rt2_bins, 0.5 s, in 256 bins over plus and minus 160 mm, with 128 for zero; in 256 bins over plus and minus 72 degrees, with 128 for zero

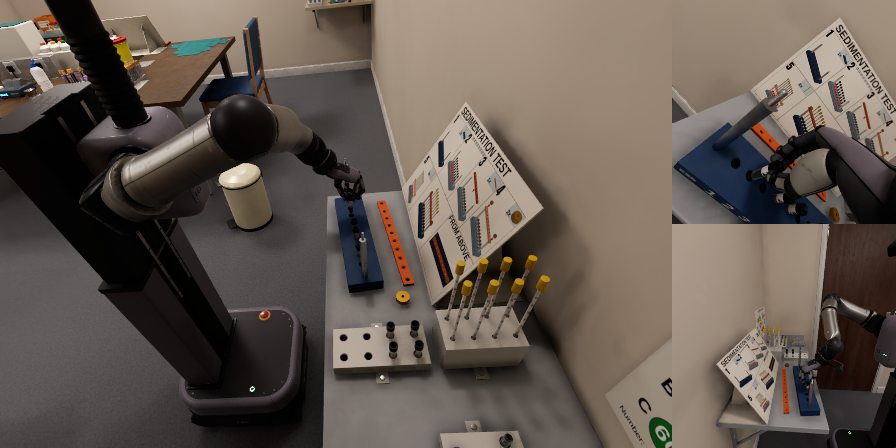R 462 74 896, 0 -1 -100, 100 0 0, 8, tips 13 29 104, 20 49 106, 5 49 105, -9 36 47. Base. Camera 470 -620 1437, -6 74 -67, 100 -1 -9

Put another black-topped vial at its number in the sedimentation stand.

0 128 127 128 128 128 128 255 128 128 128 128 128 128 128 128 128 128 128 128 128 128 128
